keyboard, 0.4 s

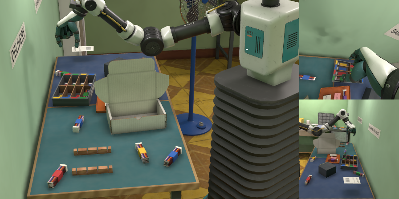R -334 597 1662, 3 99 -16, -94 8 32, 38, tips 15 10 124, 15 83 125, 6 43 74, -10 40 66, -21 39 59. Base. Camera 881, 0 46 89, 100 1 0

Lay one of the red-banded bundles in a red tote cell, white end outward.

> d3 r44 s76 i1 e6 j1 x1
